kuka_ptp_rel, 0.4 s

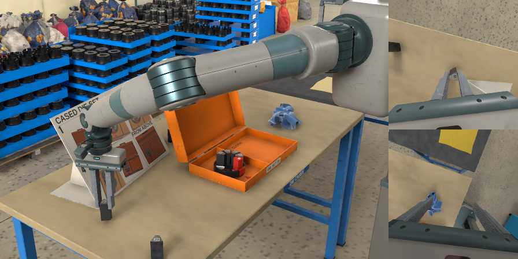R joints 113 79 -98 112 -80 102 -76, 470 -498 1159, 0 0 -100, -94 -35 0, 128. L joints 86 81 -114 86 -88 62 -53, 467 667 863, -1 0 -100, 85 53 -1, 27. Torso joints 788. Base. Camera -526 1278 1589, 66 -63 -40, -69 -72 0

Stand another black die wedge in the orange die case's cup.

R: PTP_REL {A1 -0.05, A2 -0.14, A3 -0.03, A4 -0.08, A5 -0.01, A6 -0.04, A7 0.05}
L: PTP_REL {A1 1.75, A2 0.60, A3 2.76, A4 16.31, A5 -6.11, A6 5.14, A7 21.88}
L: GRIP(0.0)
